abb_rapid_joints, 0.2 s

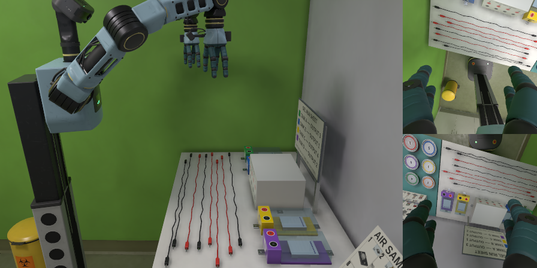R joints 138 23 -127 60 -46 102 117, 529 -209 607, 0 0 -100, 0 100 0, 112, tips 19 -66 131, 19 66 131, -19 66 131, -19 -66 131. L joints 137 25 -122 68 -49 99 -56, 519 184 586, 0 0 -100, 0 -100 0, 112, tips 19 66 131, 19 -66 131, -19 -66 131, -19 66 131. Torso joints 856. Base. Camera 280 -1219 763, 18 92 -34, 98 -20 -2
T_ROB_R: MoveAbsJ [138.3,23.2,-126.6,60.2,-46.4,101.6,117.0], vmax, fine, tool0;
T_ROB_R: g_MoveTo 111.7;
T_ROB_R: Set_thumb [18.6,-65.8,131.2];
T_ROB_R: Set_index [18.6,65.7,131.2];
T_ROB_R: Set_middle [-18.6,65.7,131.2];
T_ROB_R: Set_ring [-18.6,-65.7,131.2];
T_ROB_L: MoveAbsJ [136.8,25.2,-122.5,67.8,-48.9,98.7,-56.5], vmax, fine, tool0;
T_ROB_L: g_MoveTo 111.7;
T_ROB_L: Set_thumb [18.6,66.1,131.0];
T_ROB_L: Set_index [18.6,-66.1,131.0];
T_ROB_L: Set_middle [-18.6,-66.1,131.0];
T_ROB_L: Set_ring [-18.6,66.1,131.0];
Set_torso [856.4];
Set_base [0.0,0.0,0.0];

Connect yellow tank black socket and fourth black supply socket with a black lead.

T_ROB_R: MoveAbsJ [138.3,23.2,-126.6,60.1,-46.4,101.6,117.0], vmax, fine, tool0;
T_ROB_L: MoveAbsJ [136.8,25.2,-122.5,67.8,-48.8,98.7,-56.5], vmax, fine, tool0;
Set_base [44.3,16.6,-2.3];
